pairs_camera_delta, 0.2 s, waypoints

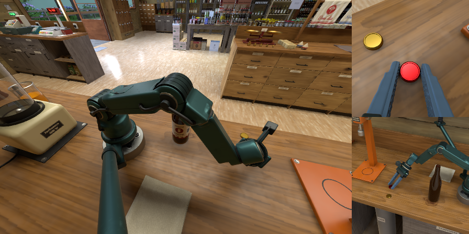R 290 131 435, 57 24 78, 57 57 -59, 32. Camera 411, 0 -72 -69

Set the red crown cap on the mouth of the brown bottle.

position x=+3 y=-22 z=-15 rotation rx=-1.5 ry=+2.9 rz=+0.6 grip=-6
